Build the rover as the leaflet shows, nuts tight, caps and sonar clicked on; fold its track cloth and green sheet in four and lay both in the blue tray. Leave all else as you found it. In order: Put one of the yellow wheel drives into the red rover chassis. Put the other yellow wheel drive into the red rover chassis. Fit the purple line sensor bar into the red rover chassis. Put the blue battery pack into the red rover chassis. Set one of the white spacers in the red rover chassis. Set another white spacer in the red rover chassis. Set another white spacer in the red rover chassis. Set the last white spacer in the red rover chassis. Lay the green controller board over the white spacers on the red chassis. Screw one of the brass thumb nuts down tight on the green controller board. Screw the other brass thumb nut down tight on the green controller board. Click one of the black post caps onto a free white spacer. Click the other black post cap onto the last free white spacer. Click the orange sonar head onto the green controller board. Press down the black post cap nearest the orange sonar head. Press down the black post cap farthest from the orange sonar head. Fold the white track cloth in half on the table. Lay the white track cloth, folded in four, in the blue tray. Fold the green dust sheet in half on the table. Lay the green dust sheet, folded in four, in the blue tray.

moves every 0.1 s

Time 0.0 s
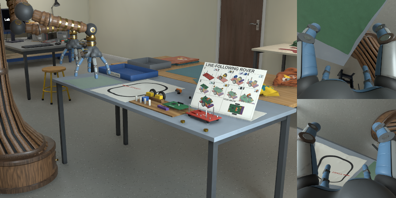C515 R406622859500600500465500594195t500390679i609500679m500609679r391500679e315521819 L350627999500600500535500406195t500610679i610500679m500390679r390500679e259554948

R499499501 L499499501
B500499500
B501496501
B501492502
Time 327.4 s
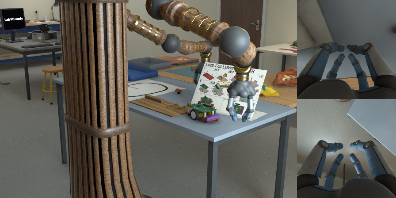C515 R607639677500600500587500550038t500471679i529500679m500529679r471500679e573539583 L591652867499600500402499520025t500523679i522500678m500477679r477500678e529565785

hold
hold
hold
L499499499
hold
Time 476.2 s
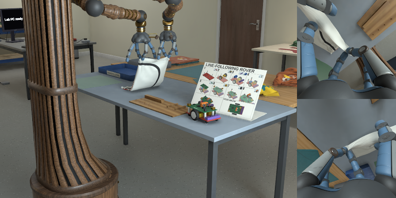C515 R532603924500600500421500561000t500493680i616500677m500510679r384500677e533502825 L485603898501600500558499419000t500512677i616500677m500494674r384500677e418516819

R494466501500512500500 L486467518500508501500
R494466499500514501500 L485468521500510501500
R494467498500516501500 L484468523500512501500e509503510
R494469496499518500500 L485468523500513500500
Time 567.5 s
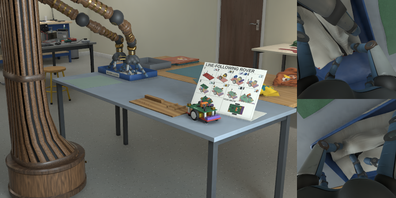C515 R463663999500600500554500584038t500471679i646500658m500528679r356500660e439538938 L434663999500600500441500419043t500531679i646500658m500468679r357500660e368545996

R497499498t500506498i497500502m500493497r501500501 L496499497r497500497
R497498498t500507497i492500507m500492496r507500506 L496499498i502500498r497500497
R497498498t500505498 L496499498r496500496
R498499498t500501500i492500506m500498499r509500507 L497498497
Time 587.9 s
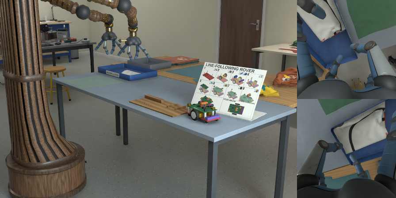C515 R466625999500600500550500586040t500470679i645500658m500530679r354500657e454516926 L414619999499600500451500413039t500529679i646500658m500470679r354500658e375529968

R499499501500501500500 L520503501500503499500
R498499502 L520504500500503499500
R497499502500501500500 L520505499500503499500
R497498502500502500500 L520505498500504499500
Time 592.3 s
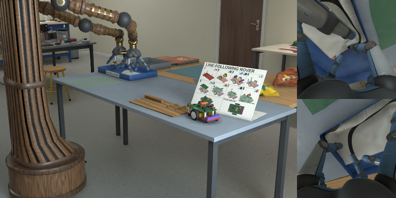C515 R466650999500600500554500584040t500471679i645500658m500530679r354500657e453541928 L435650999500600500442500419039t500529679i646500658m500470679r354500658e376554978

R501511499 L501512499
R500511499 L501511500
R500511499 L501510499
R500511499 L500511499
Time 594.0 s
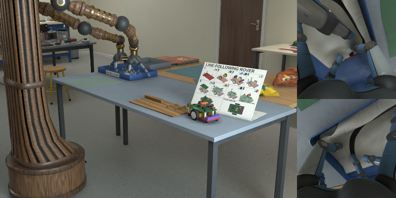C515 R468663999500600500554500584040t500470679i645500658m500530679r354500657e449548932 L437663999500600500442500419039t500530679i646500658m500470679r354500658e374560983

R502500504 L502500505t500501500
R503500504 L503500505
R504500505 L504500505
R504500505 L503500505
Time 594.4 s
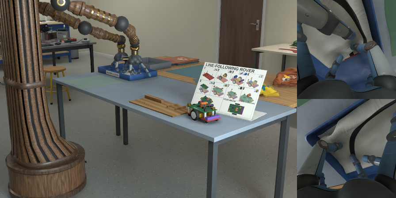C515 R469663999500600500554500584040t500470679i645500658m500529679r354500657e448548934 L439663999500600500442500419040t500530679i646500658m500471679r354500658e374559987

R504500505 L503500505
R504500505 L504500505m500499501
R503500505 L504500505
R503500505 L503500506
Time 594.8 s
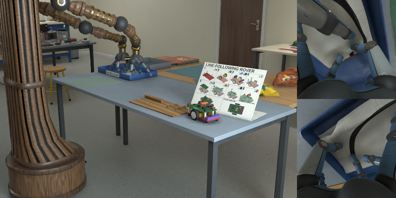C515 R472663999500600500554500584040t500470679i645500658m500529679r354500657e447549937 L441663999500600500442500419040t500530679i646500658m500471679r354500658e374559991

R503500505m501501500 L503501505e501496518
R503500505 L503500505
R503501505 L504500505
R503501504m500501500 L503501505m500498500
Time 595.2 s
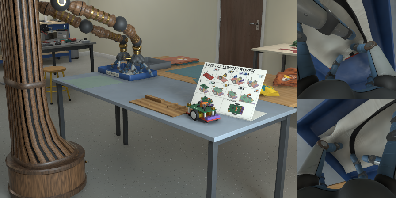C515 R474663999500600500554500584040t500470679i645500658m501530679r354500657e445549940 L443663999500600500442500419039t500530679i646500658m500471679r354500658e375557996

R502500504 L502501504
R502500503 L502500503t500499501
R501501502 L501500503m500498501
hold
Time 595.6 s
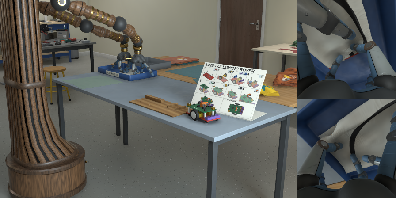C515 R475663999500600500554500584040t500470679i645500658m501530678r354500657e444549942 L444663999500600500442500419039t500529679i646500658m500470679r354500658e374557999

Rm499500501
L499501500t500501500
Rt500499501
hold
Rm499501500 Lt500501500
hold
hold
Lt500501500
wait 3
Lm500499500
hold
hold
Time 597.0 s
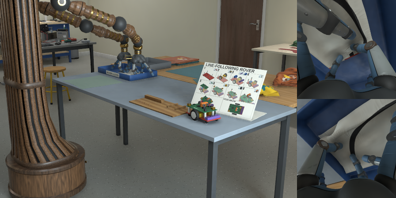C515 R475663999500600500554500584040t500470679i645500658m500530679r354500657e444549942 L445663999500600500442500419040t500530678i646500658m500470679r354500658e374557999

R498497500 L498497500
R498493500m500501500 L498493500m500500501
R498489499 L498489499
R497486499m501500500 L496486498m500501500
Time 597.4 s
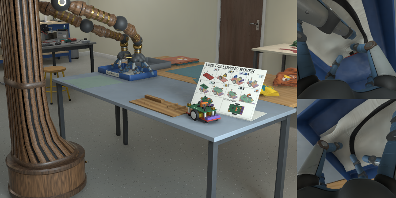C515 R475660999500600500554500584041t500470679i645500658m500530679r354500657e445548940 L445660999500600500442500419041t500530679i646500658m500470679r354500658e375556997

R494485496t500501499 L493485494
R490486492 L489487492
R486490489e507494490 L486491489
R484495487e507495490 L485495488
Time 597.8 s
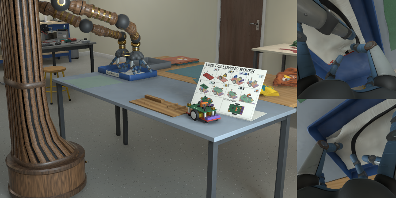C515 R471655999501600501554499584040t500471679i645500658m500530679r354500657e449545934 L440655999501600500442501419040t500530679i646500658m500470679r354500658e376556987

R485497488 L485497489e501501488
R487498490 L486499490
R489499492 L489499492
R491500494 L492500494
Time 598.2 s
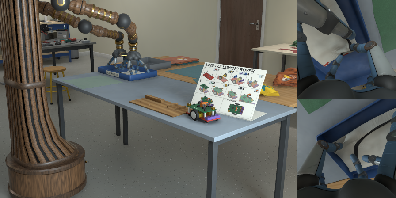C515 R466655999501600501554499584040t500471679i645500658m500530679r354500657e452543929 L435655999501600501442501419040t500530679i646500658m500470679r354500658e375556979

R494500497 L495500497t500499500
L497500498
R499499499
L498499500
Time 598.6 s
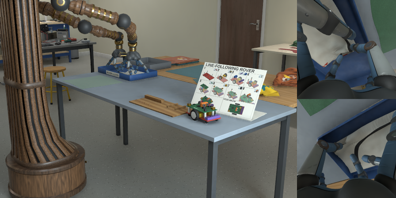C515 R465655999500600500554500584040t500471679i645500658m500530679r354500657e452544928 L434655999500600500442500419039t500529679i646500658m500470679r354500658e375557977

hold
hold
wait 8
R500500499 L497500496
R502502499 L495501493
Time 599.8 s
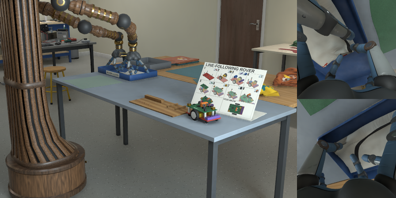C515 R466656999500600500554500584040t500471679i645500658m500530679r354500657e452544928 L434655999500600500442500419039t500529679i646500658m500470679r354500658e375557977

R502503499 L495503493
R501503499 L496504494
R501504499 L497504496
R500505499 L498505498
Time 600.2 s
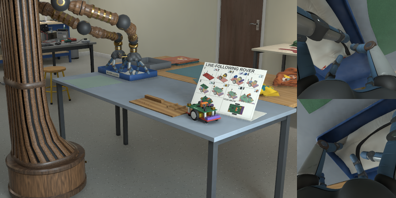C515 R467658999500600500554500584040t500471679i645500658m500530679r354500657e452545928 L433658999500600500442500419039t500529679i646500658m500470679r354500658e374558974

R499505500 L499506500
R498506500 L499506501
R498507500 L499507500
R498508500 L499507499
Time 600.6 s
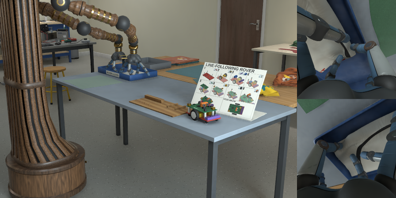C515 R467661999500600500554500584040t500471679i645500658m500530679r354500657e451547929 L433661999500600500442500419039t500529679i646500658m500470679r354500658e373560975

L498504500
R499500500 L498501500
hold
Lm500499500
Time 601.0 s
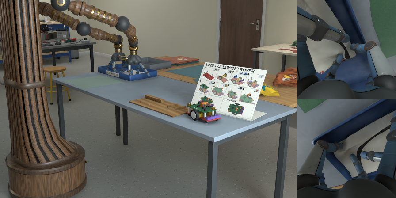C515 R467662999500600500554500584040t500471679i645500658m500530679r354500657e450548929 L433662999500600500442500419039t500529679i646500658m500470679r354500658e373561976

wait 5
Rt500501500m500498500 L498500500t500498500m500502500
Rt500504500m500495500 Lt500495500m500505500
L499500500
Rt500504500m500495500 Lt500495500m500505500
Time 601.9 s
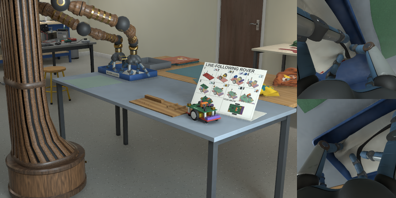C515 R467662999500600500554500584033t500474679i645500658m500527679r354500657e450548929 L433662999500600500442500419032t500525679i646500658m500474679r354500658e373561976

Rt500504500m500495500 Lt500495500m500505500
Rt500504500m500495500 Lt500495500m500505500
Rt500504500m500494500 Lt500495500m500505500
Rt500504500m500494500 Lt500495500m500506500
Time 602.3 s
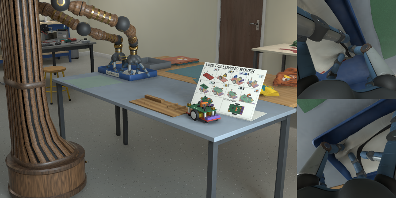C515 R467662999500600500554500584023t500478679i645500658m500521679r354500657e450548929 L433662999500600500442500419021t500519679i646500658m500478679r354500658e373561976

Rt500505500m500494499 Lt500495500m500506500
Rt500505500m500494499 Lt500495500m500507499
Rt500505500m500494500 Lt500494500m500507499
Rt500505500 Lt500494500m500507499
